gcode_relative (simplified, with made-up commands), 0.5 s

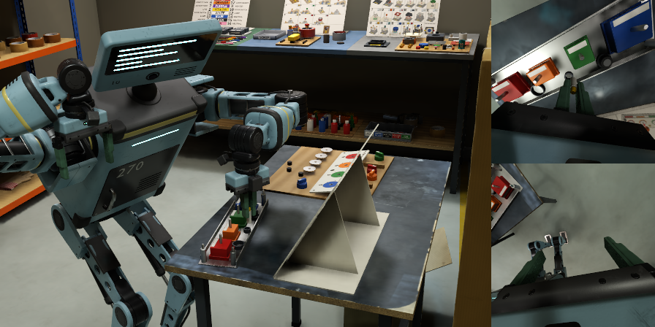R 342 -323 278, 0 0 -100, 0 -100 0, 110. L 497 45 60, 0 0 -100, 20 98 0, 11. Base. Camera 1480 -999 776, -64 67 -37, 74 67 -4

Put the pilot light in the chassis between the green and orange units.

T2 G91 G1 X0.0 Y-8.6 Z-5.4 A0.4 B0.2 C-0.3 S0.0
